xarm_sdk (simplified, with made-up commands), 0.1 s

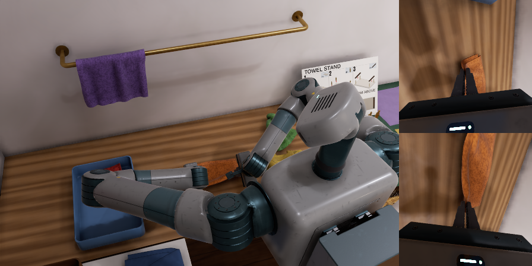R 488 -50 851, 52 -9 -85, 83 -15 53, 6. L 524 157 850, 52 -9 -85, 83 -15 53, 5. Base. Camera -296 489 2099, 62 -29 -73, -42 -91 0
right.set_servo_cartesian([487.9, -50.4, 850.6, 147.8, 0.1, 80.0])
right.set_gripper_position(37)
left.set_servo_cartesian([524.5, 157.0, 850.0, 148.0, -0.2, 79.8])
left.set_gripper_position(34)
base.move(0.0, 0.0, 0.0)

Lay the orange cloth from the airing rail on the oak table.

right.set_servo_cartesian([465.4, -46.5, 836.0, 145.4, -0.1, 80.0])
right.set_gripper_position(31)
left.set_servo_cartesian([502.3, 160.4, 835.1, 145.2, -0.1, 79.8])
left.set_gripper_position(30)
